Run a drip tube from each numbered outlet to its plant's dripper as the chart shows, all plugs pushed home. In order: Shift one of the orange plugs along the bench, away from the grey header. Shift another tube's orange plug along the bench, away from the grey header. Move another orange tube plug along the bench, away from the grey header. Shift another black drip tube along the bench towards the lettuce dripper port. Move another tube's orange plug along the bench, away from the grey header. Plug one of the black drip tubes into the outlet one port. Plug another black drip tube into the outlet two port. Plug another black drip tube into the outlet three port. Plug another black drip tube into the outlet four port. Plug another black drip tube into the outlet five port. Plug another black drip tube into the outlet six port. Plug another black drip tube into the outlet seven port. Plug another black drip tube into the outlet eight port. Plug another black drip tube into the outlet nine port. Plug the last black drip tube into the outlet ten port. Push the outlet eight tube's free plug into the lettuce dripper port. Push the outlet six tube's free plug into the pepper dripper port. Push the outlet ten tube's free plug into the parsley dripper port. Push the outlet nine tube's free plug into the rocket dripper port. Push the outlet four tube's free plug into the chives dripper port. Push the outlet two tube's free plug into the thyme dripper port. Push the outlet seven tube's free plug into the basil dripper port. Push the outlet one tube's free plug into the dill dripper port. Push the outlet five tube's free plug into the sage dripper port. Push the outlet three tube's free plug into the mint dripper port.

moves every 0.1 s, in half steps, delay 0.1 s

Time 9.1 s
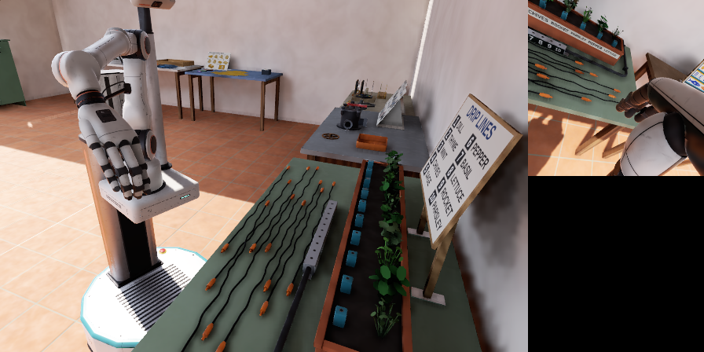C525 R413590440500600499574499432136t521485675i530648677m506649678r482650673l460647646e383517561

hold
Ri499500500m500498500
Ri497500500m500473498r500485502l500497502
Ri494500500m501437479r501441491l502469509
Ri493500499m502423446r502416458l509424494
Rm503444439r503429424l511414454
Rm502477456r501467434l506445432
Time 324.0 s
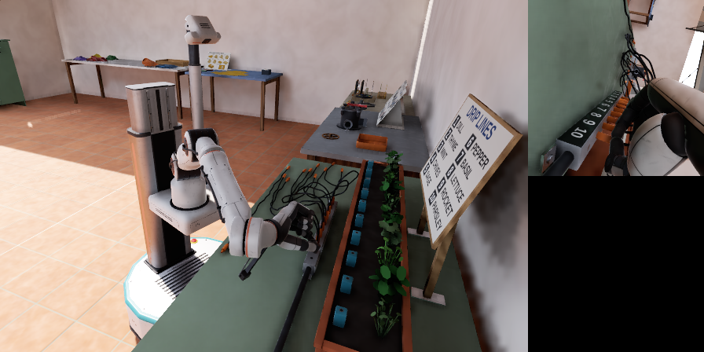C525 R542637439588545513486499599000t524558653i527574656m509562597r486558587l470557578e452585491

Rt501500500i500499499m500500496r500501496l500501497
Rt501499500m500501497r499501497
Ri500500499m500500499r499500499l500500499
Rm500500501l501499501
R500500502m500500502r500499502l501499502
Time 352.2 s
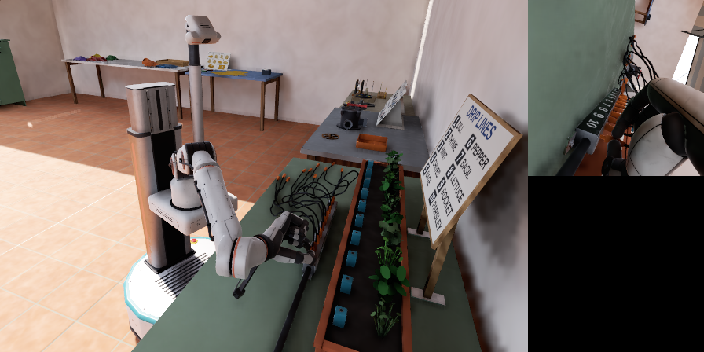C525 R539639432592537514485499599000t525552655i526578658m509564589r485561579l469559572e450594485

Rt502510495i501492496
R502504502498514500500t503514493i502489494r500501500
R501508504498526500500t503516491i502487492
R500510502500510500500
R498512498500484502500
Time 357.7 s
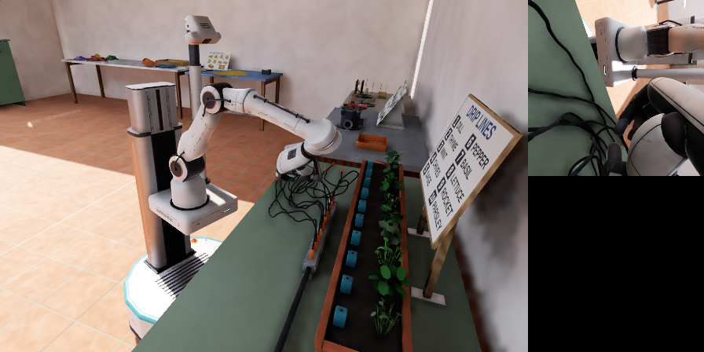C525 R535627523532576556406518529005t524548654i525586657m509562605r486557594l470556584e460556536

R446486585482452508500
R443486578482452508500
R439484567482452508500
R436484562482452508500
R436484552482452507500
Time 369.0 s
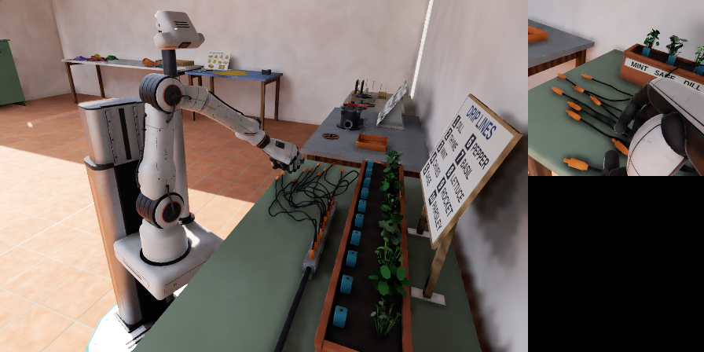C525 R531642578519590540597489479014t524539655i525588657m509562605r486557594l470556584e426544484

R481530510514492513500t500498500i500499500
R492536507507498506500t500500499i500495499m500500498r500500499l500500499
R497526504t500501500i499499500m499500500r500500501l500500501
Rt500506500m500500501r500500501
Rt500502500i500499500m500500501r500500501l501500500
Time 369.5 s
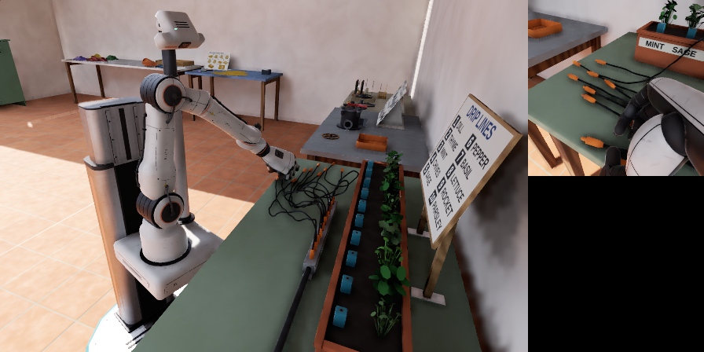C525 R527649582508586551599500484009t524543654i525585656m509562604r486557594l470556585e428544484

Rt501506498i501494498m500500498r500500497l501500497
R500500500t500502500i500501500m499500500r500500499l501500500
R503504513t500503499i500499499m499500500r500500499l500500499
R505506527t499500501i499504501m500500502r500500502l500500501
R505510536t500500501r500500501l500500501
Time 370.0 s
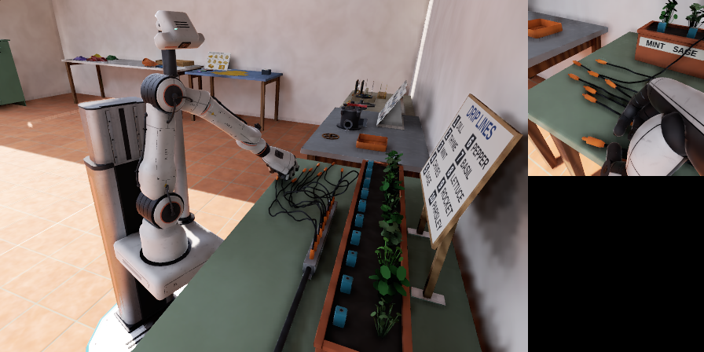C525 R527649583508586551599500484004t525548654i526584656m508562605r486557593l470556584e428544485

R503510533
R501512523
R502512511
R502512502i501500500m499500500
R500512498
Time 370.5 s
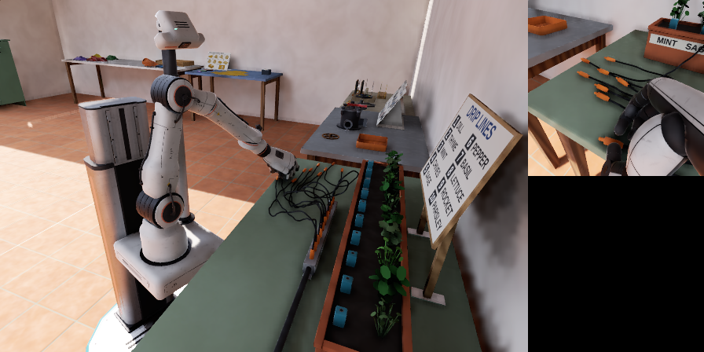C525 R528653590508586551599500484005t524548655i525586656m509562606r486557594l470556585e433546491

R498508498500502500500
Ri499500500m501500500
Rm501500500
hold
Rt500502500i500498500
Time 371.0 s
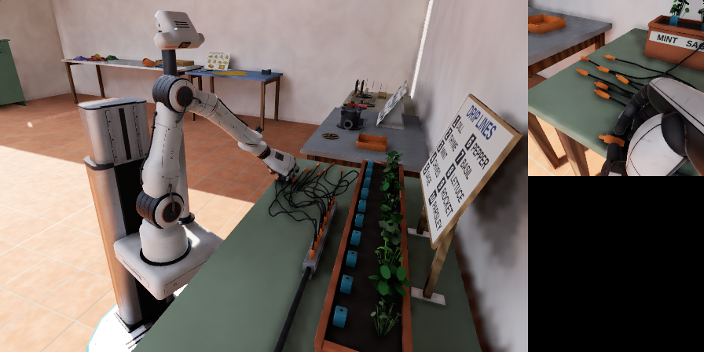C525 R528655590509586551599500483004t525548654i525586656m509562605r486557594l470556585e434546492

Rt500504500i501496500
hold
Rt499504500i500495500
Ri500496500
Rt499498500i499500500
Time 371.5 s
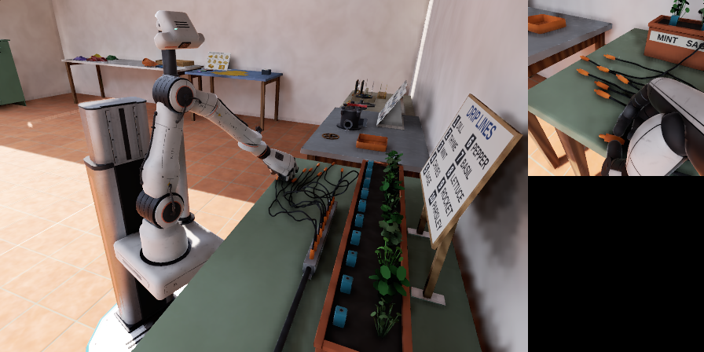C525 R528655590509586550599500483000t525552654i526581657m509562605r486557594l470556585e433546492

Rt500502498i501497498m500500498r500500498l500500498
Rt500506497i501493496m500499495r500500496l501500496
Rt501510496i502491495r500500496
R500492498t501507497i501494497m500500495r500500496l501501496
R500482498t501505499i501496499m500500495r500500496l501501496
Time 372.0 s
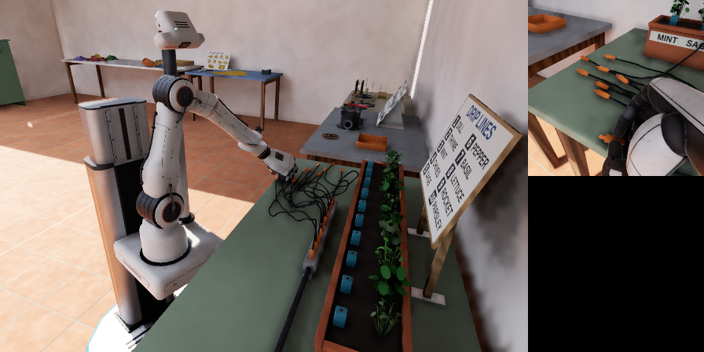C525 R528655590509586550599500483000t525553653i526579655m509561601r486557590l470556581e433546492

R500472498t500503499i500497499r500500496
R498468498m500500496r500501496l500501497
R500464500t500504498i500496498m500500496r500501496l500501497
R500464500m500500496r499501496l500501497
R498472498m500501496r499501496l500501497
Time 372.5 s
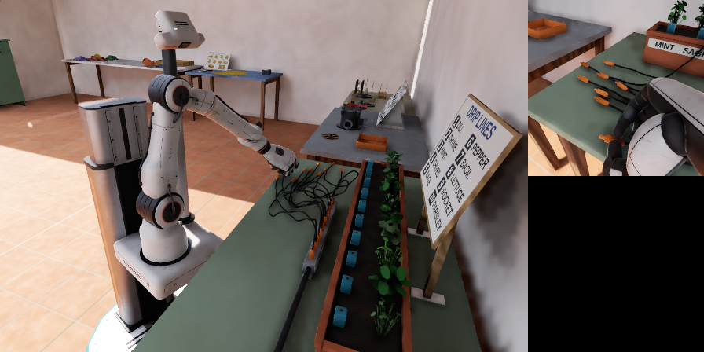C525 R528648590509586551599500483000t525553654i526580656m509561595r486557584l470557576e431545490

R498480498
R500488500
Rm500502498r500502499l500501499
hold
R498498498
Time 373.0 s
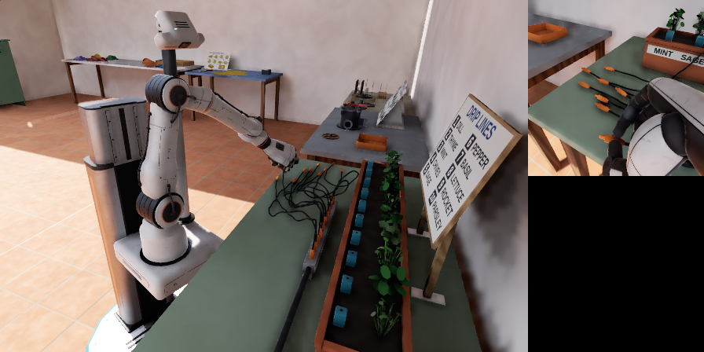C525 R528644590509586550599500483000t525553654i526580656m509563590r486558581l469559573e430545488

Rr499502499
R498490498
R500468498
R502446490
R506432471496498501500
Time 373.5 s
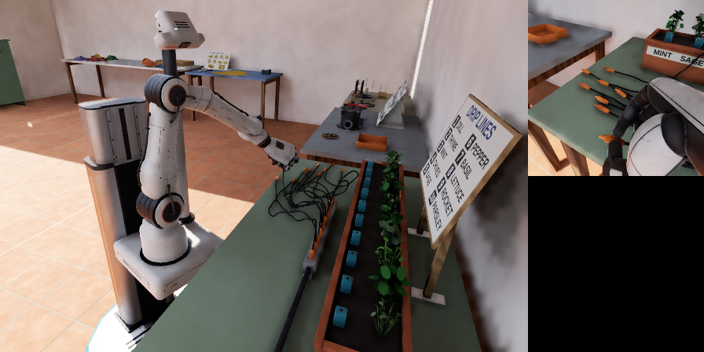C525 R528641590509586551599500483000t525553654i526580656m509564589r485561580l469560572e429545487

R511430447489498502500t501506498i501495498
R516446424483498503500t501507497i501494497
R519460408481498502500t501508497i501493497
R520466402481498502500t501509496i501492496
R521466400481498502500t502510495i502491495
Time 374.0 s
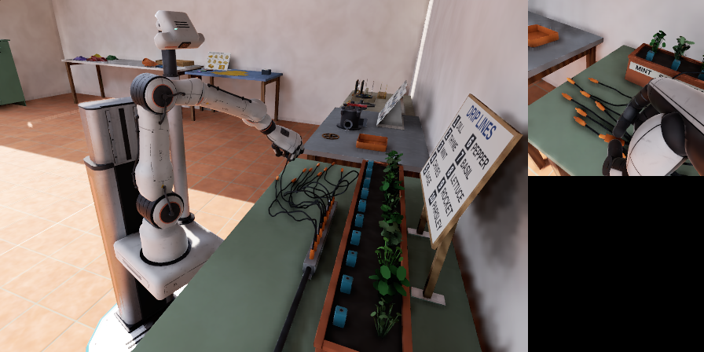C525 R531626574507591541599499484000t525553654i526580656m509564589r485561580l469559572e422543478

R521464400479498504500i502490495
R520466402479498504500t501511495i502489495
R520466402479498502500
R521466400479498502500
R520466402479500502500
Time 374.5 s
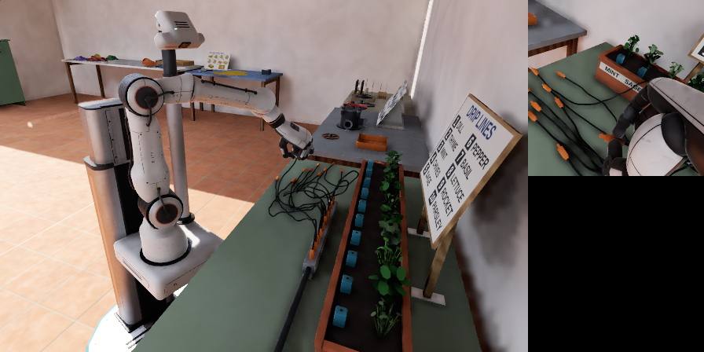C525 R537616544504597524599499487000t525554654i526579657m509564589r485561580l469559572e415543472

R520466402477500501500
R520466402477498501500
R520468402479498502500
R521468400479500502500
R519468400477500501500
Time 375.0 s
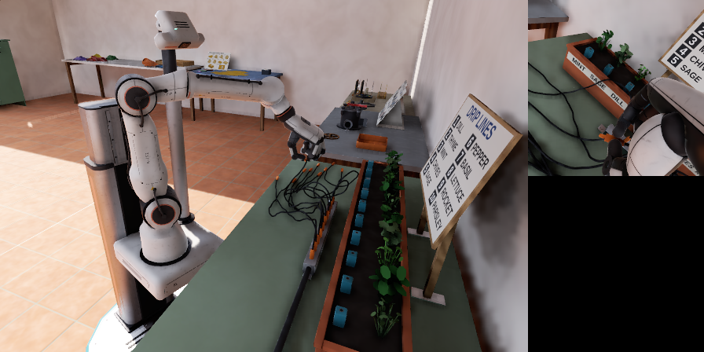C525 R542608520502600508599498489000t525554654i526579657m509564589r485561580l469559572e412544472

R517470399477498501500
R515472397477498501500
R513476399477500501500
R511476398475500501500
R509478398475498501500
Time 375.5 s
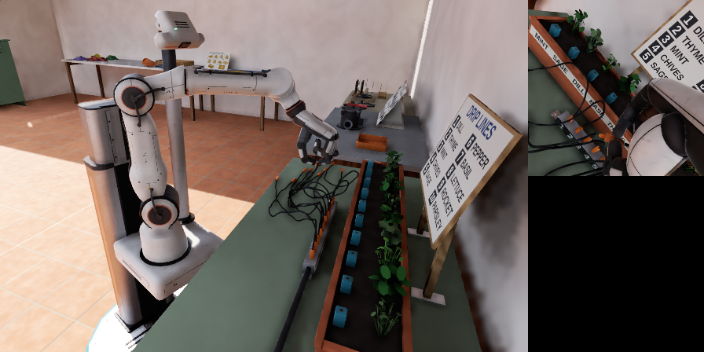C525 R547601492501599489600498491000t525554654i526579657m509564589r485561580l469559572e412544473

R507482397475498501500
R505484397475500501500
R503486396477500501500
R502488394475498501500
R499490396475498501500
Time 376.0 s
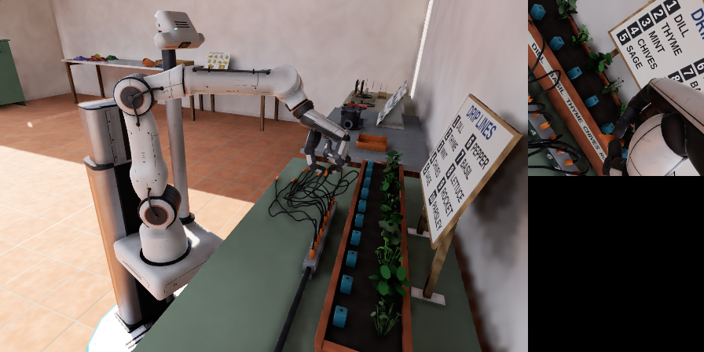C525 R549596463500595469600498493000t525554654i526579657m509564589r485561580l469559572e413544475

R497492395476498499500
R495494395474498499500
R491498394473500501500
R491500396473500501500
R489502396474498499500
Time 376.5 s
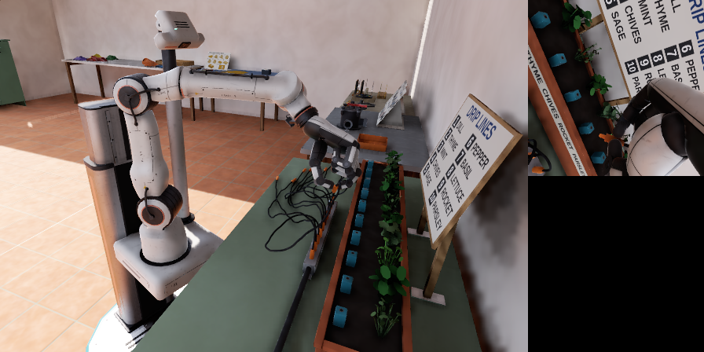C525 R548594434500586449600497495000t525554654i526579657m509564589r485561580l469559572e413544476

R489504398476498499500
R487504395474498499500
R487506397474498499500
R485506397474498499500
R485508395474498499500
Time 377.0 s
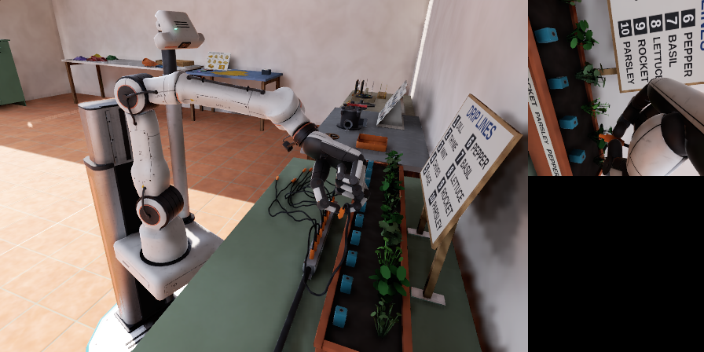C525 R546594405501573432600496498000t525554654i526579657m509564589r485561580l469559572e413544477

R485508397474498499500
R485506397474498499500
R485506397474498499500
R487512405476498499500
R488524428482498498500
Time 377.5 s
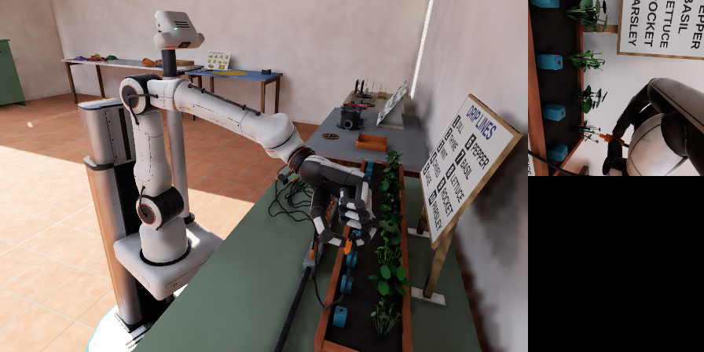C525 R542595376502556417600496500000t525554654i526579657m509564589r485561580l469559572e418543475

R493532447486498499500
R495536466490498500500
R497542485
R500534500
R499516504498500500500t502510495i502491495
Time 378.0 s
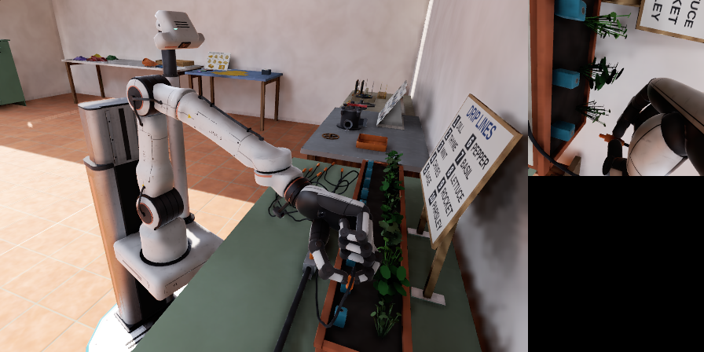C525 R541604362503547412600495501000t525554654i526579657m509564589r485561580l469559572e424543472

Rt502511495i502490495
Rt501509495i501491495
Rt501506497i501495497r500501499
Rt500505498i501496498
hold
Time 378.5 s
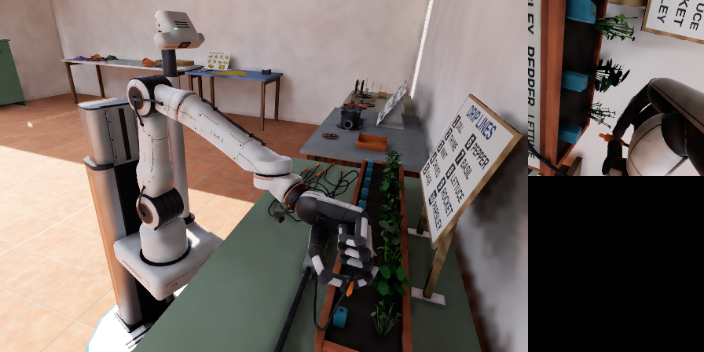C525 R541605363503546411600495501000t525554654i526579657m509564589r485561579l469559572e423543472

R496500501
hold
hold
hold
R513496507496500501500
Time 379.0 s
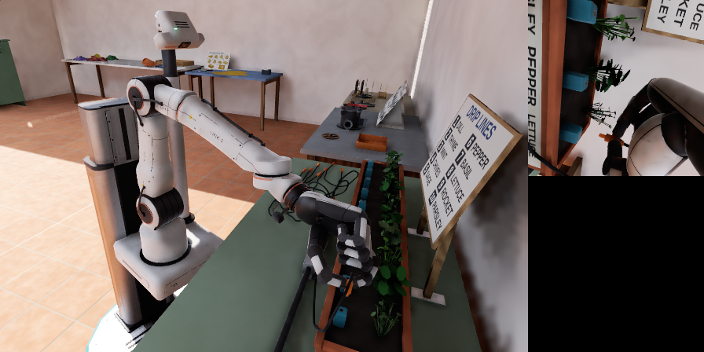C525 R541605363503546411600495501000t525553655i526579657m509564589r486561579l469559572e423543472

R526492514491500502500
R537492518489502502500t501505497i501495497
R539490518487502501500i501495498
R533492517489500502500
R526494514491500502500t501506497
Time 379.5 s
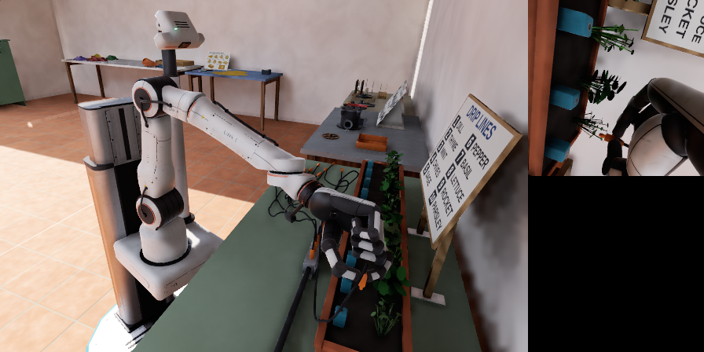C525 R549604366501539408600497500000t525553654i526579657m509564589r486561579l469559572e427544470

R513494507t500505498i500496498
R502498502
hold
hold
R483504492500498500500
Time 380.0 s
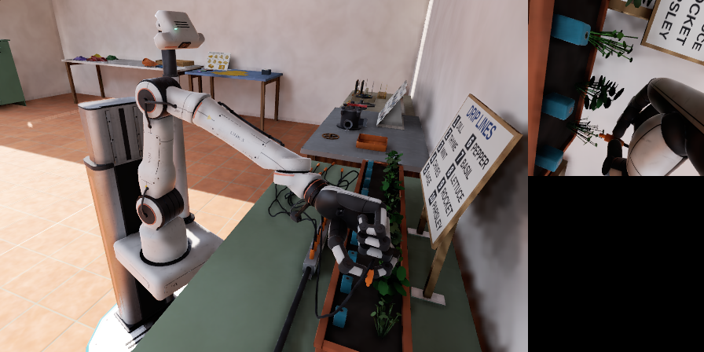C525 R552603368501536407600498500000t525553654i526579657m509564589r486561579l469559572e430544469

R467512483
R454516476i501495497
R452518476i501496498
R459516481
R468518485500500500500
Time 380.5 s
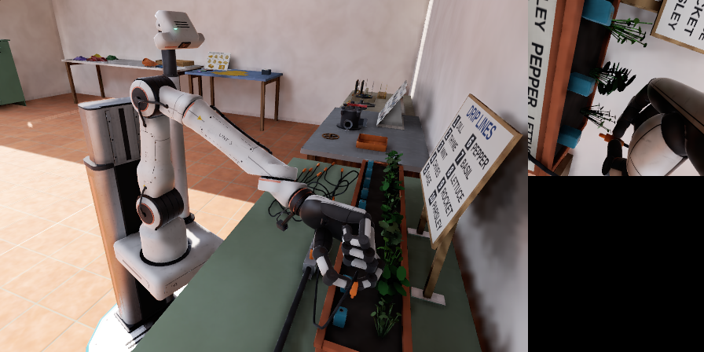C525 R542607363502536407600498502000t525553654i526579657m509564589r486561579l469559572e426544471

R483520492
R493520496
R498512500i501495498
Ri500496498
R498498502
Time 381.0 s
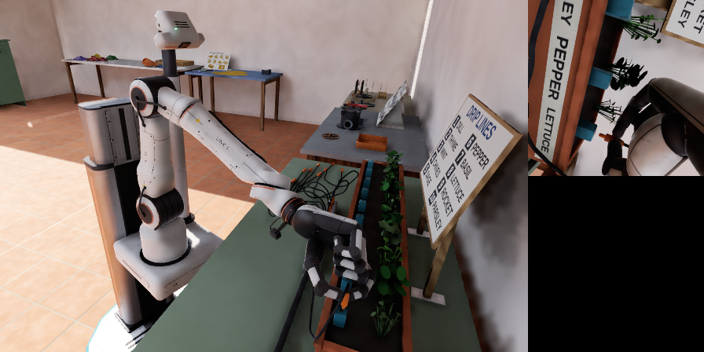C525 R540611361502536407600498502000t525553654i526579657m509564589r486561579l469559572e425544471

hold
hold
R495500503498500502500
R493502505497502505500
R495504503
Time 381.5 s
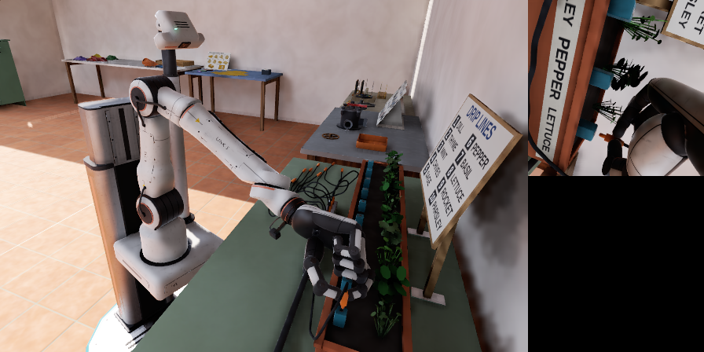C525 R539612362501535406600500501000t525553654i526579657m509564589r486561579l469559572e425544471

R498506502
R498508500
R498506500
R498506500
R498506502
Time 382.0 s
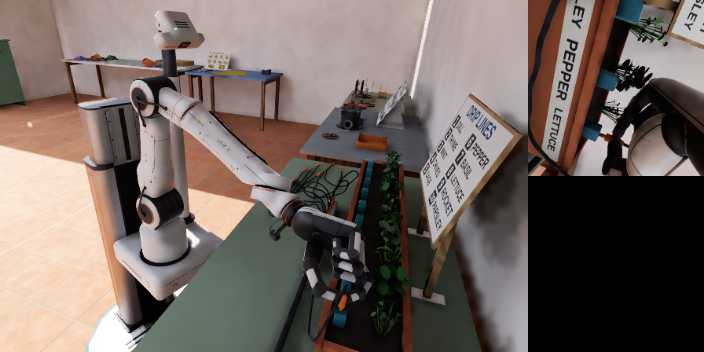C525 R539613362500535406600501501000t525553654i526579657m509564589r486561579l469559572e426544470

hold
Rt501506497i501494497
Rt501507497i501493497
Rt501508496i501492496
R500502500498502500500t502511495i502490495
R502504498498514500500t502514493i503486493
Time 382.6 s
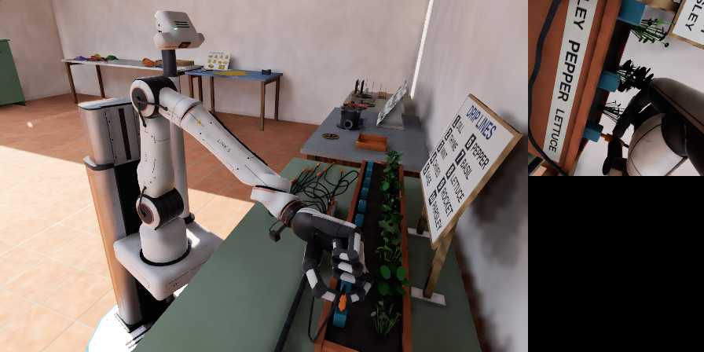C525 R539614362500535406600501500000t525554654i526580657m509564589r486561579l469559572e426544470

R502508498500524500500i503486492
R498512500500508500500t502515492
R494514501500484500500i502486492
R490512500500474500500
R492514500502474500500
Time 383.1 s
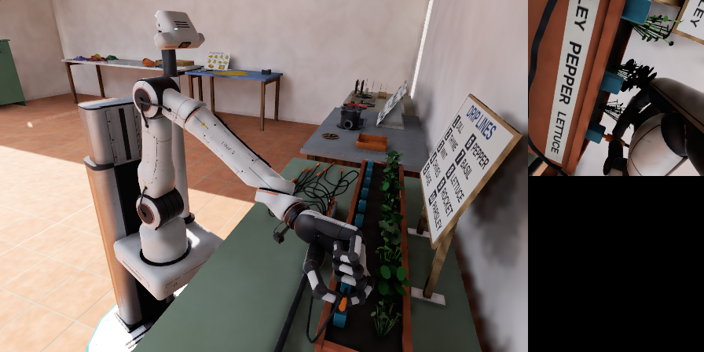C525 R539615362501534406600500501000t524554654i526579657m509564589r486561579l469559572e427544470

R494514501502488500500
R496516499502508502500
R500516498502520502500
R502516498502528502500
R500516498500528502500
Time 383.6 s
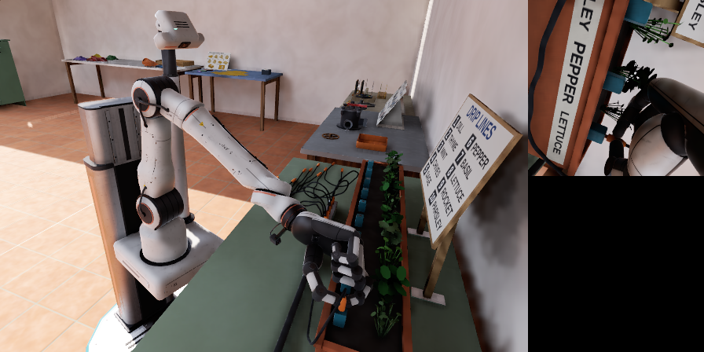C525 R539616362498535406600499497000t523554654i526579657m509564589r486561579l469559572e427544470

R498516502500506502500
R494510501500484502500
R494506501500480500500
R496502501502486500500t505514493
hold
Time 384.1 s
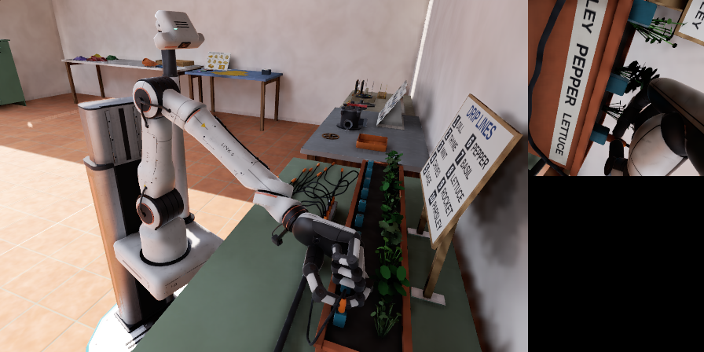C525 R539617362499534406600500499000t523554654i526580657m509564589r486561579l469559572e428544469

hold
R498502502500498500500
hold
hold
Rt504511495i502489494
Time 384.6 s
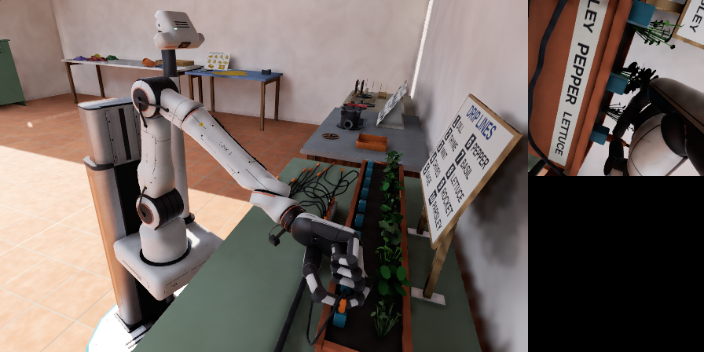C525 R539617362501535406600500501000t523554654i526579657m509564589r486561579l469559572e427544470

Rt502504498i501496498
Rt500499500i500501500
Rt500498500
R496502499t500498500i500502500
Rt500497500i500502500
Rt500494500i499506500m500499503r500499502l500499502
R498498500t500489501i498512499m500499508l500500504
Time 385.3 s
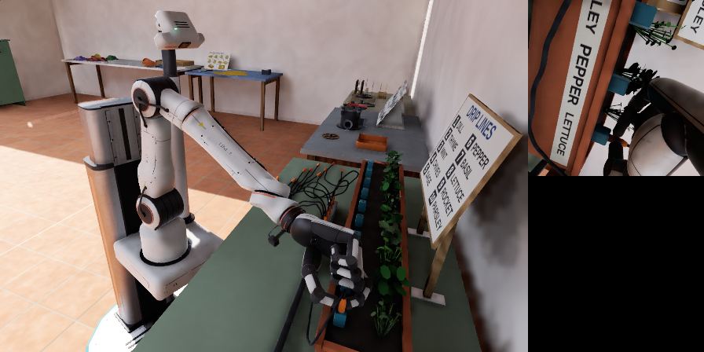C525 R539617362501535406600500501000t523552654i526582657m509564589r486561579l469559572e427544470

Rt500485502i498516499m500497511r500497508l500499505
Rt499483505i498516503m500498510r500498505l502497508
Rt497484513i497516514m499500508r500498509
Rt498485518i498515521r500499507l501499503
Rt503488516m500501503r500499506l500500503
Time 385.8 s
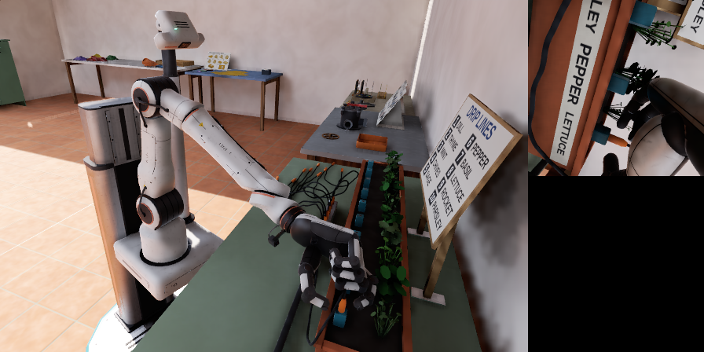C525 R539617362501535406600500501031t522531661i522604662m509561602r486558587l470556581e427544470

Rt502494509
Rt500498503i500500501
Rt501500500l501499501
Rt501499500
Rt499499500
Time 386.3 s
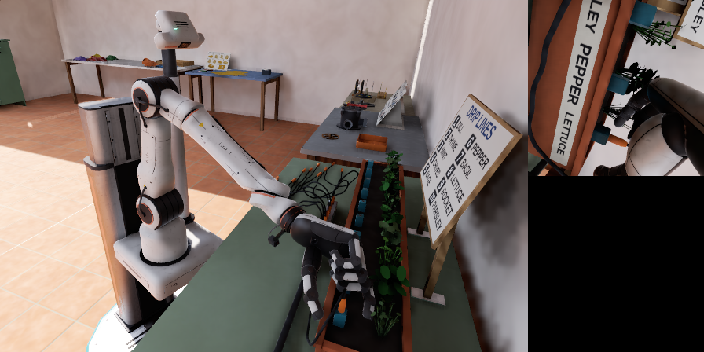C525 R539617362501535406600500501047t522520677i521614678m509562605r486557593l469556584e427544470

R499498504
R498492520
R498484538
R499466543
R499448536
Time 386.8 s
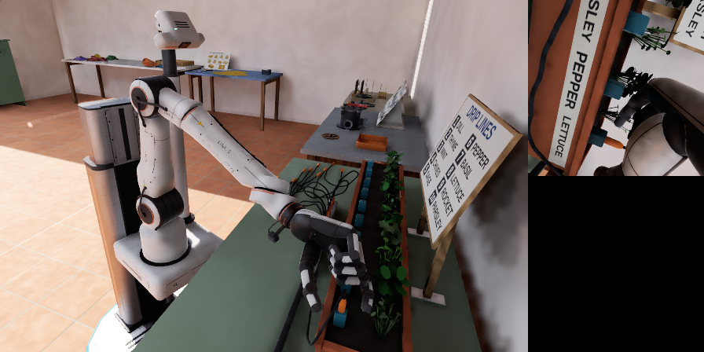C525 R539616366501535406600500502048t521519677i521614678m509562605r486557594l470555584e425544471

R499430536502502500500
R499422543504502501500
R501436564509504504500
R504462589515506505500
R505480605519508506500
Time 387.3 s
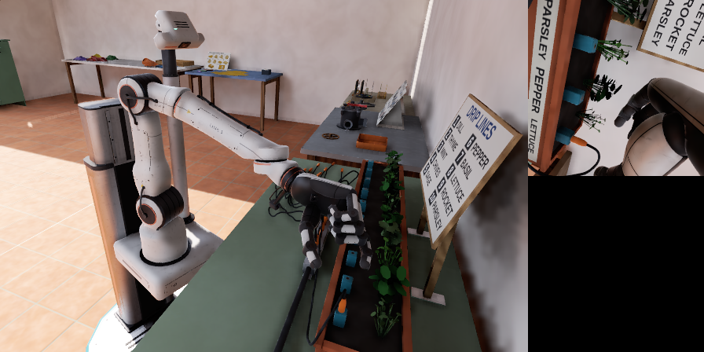C525 R539599382499539408600502500048t521519677i521614678m509562605r486557594l470555584e413544477

R502490607521510506500
R502492607523510505500
R505492605523510505500
R505492605522510504500
R504492607521510506500
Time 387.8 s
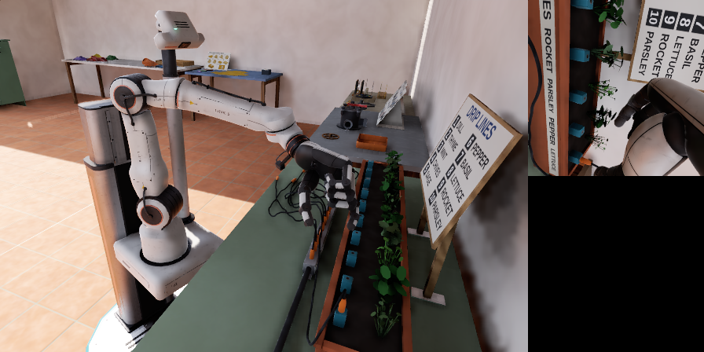C525 R539597408491554416600506494048t521519677i521614678m509562605r486557594l470555584e410544476

R503492605521510506500
R503494603523512505500
R505494605524512503500
R505496603522512504500
R503498605522512504500
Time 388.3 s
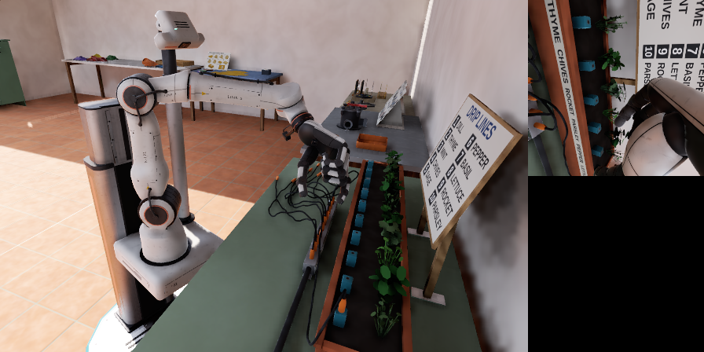C525 R540595441482570430598512487048t521519677i521614678m509562605r486557594l470555584e417543475

R503502605522512503500
R503504603522512503500
R504504601522512503500
R504508601522512503500
R504510601520512502500
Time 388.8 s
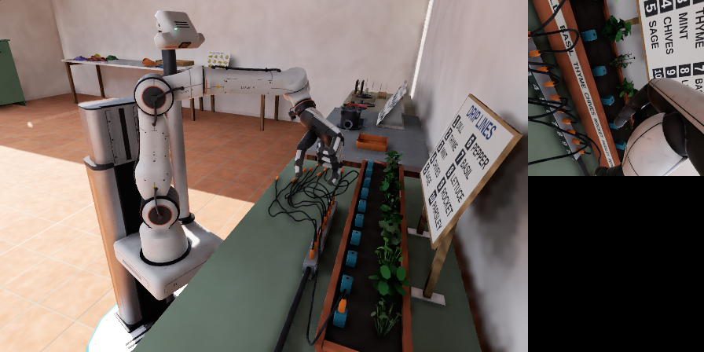C525 R540597471474581447596518481048t521519677i521614678m509562605r486557594l470555584e427544477

R504512601520514502500
R504516601522514503500
R504518601522512501500
R504520601520512500500
R502522598520514500500
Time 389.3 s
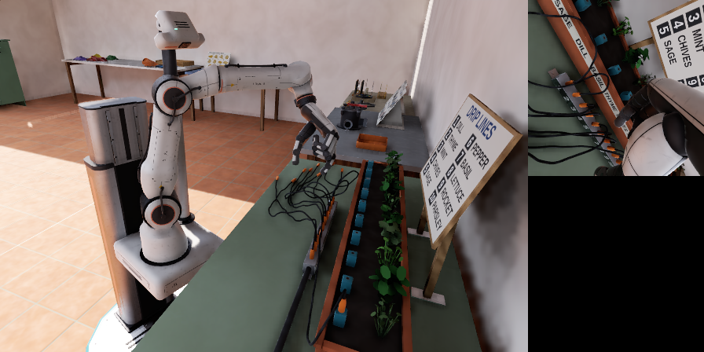C525 R541601500469589466594523474048t521519677i521614678m509562605r486557594l470555584e437546483

R502526598520514500500
R504526597520512500500
R504530599520512500500
R502532597521514498500
R502532597521514498500
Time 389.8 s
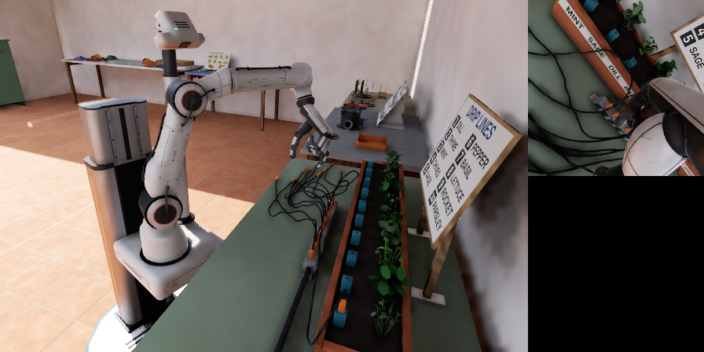C525 R541608526465592484591529469048t521519677i521614678m509562605r486557594l470555584e444548490

R502532598521514498500
R503534595521514498500
R502536597521514496500
R503534595519514496500
R504534597521514496500
